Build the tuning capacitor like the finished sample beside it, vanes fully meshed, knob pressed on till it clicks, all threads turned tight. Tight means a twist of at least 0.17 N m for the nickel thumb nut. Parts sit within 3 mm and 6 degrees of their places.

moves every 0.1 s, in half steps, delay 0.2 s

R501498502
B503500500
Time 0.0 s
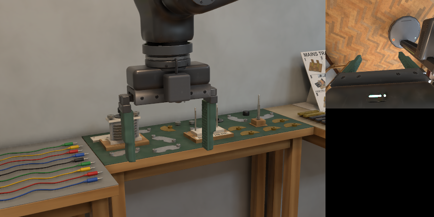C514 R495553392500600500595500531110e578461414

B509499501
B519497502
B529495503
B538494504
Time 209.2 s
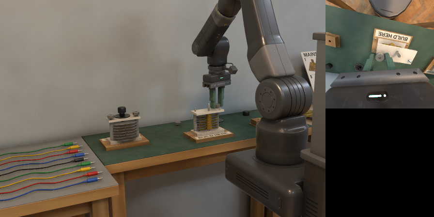C514 R545597631500600500431500428031e557468571

R503498499500388500500
R503498499500388500500
R501498498500388500500
R501500498500388500500
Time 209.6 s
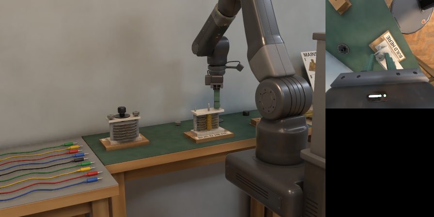C514 R545597631500600500505500400031e557468571

R501500498500388500500
R501498498500390500500
R501498498500390500500
R501498498500388500500
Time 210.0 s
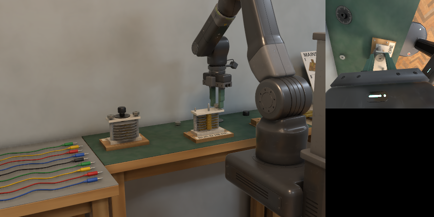C514 R545597631500600500577500436031e557468571

R501500498500388500500
R501498498500388500500
R501498498500388500500
R500498500500388500500
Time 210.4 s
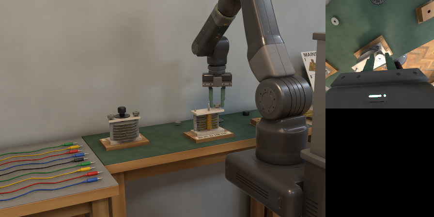C514 R545597630500600500599500513031e557468571

R500500500500388500500
R501500498500388500500
R501498498500388500500
R501498498500388500500
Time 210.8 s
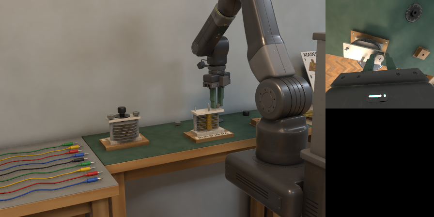C514 R545597631500600500558500582031e557468571

R501498498500388500500
R503498499500390500500
R503498499500390500500
R501500498500388500500
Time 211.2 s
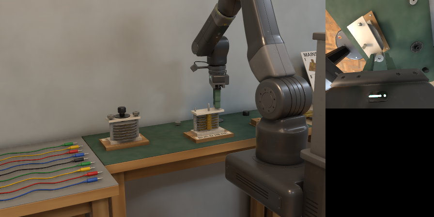C514 R545597631500600500480500598031e557468571

R501500498500394500500
R501498498500434500500
R501498498500476500500
hold
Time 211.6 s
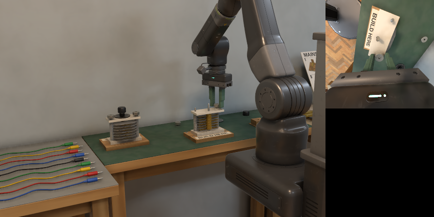C514 R545597631500600500421500562031e557468571

R501500498500500500481
hold
hold
hold
hold
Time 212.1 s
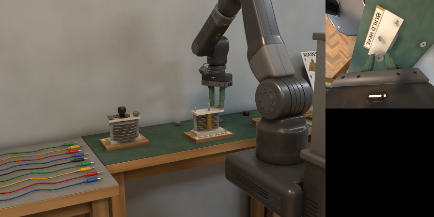C514 R545597630500600500421501561024e557468571

hold
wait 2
R498498499502544501500
R498498499502588501500
R498498499502606501500
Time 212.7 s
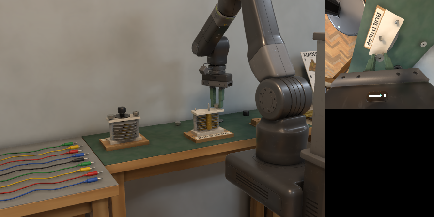C514 R545597630501600500435500576023e557468571

R498498499500608500500
R498498499500608500500
R498498499502608501500
R498498499502608501500
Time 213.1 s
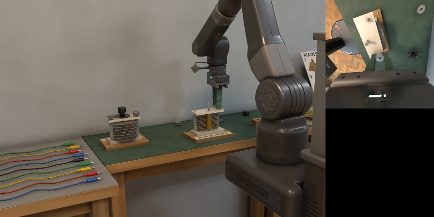C514 R545597630501600500508500600023e557468571

R498498499502608501500
R498498499500608500500
R499498502502610501500
R499498502502610501500
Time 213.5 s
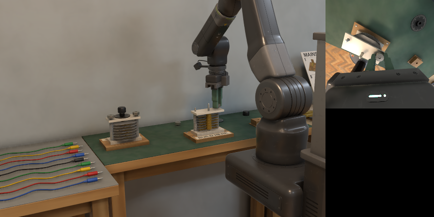C514 R545597630501600500569500572023e557468571

R500498500502608501500
R500498500500608500500
R500498500500608500500
R500498500502608501500
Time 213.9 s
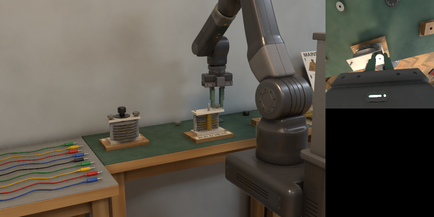C514 R545597630500600500600500491022e557468571

R499498497502608501500
R499498497500608500500
R498498499500610500500
R498498499500610500500
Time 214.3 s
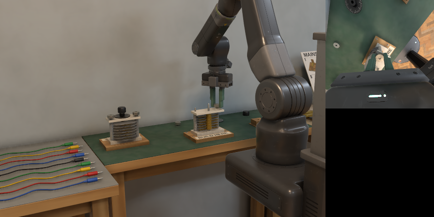C514 R545597630501600500565499424022e557468571

R498498499502604501500
R500498500502568501500
hold
hold
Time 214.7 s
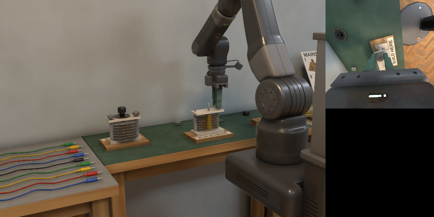C514 R545597630500600500514500401023e557468571

hold
R500500500500532500500
R500500500500558500500
R500498500502544501500
